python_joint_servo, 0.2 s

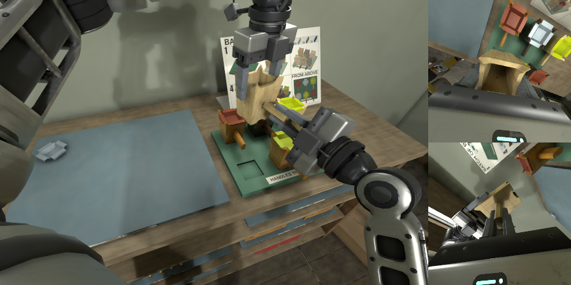R joints 15 3 -25 118 47 -47 89, 462 62 1097, 55 83 -2, -37 22 -90, 13. L joints 109 27 -99 79 -73 93 -72, 506 127 1116, 0 0 -100, 83 -55 0, 71. Torso joints 463. Base. Head 26 45. Camera 113 36 1339, 63 32 -71, 45 -90 0
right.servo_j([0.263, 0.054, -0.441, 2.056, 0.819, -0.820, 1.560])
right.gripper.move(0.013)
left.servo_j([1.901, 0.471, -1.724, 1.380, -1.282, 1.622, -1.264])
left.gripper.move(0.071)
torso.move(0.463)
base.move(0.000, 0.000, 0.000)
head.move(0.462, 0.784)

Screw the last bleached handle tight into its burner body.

right.servo_j([0.207, -0.073, -0.355, 2.055, 0.820, -0.912, 1.828])
right.gripper.move(0.000)
left.servo_j([1.901, 0.470, -1.725, 1.382, -1.283, 1.622, -1.260])
left.gripper.move(0.061)
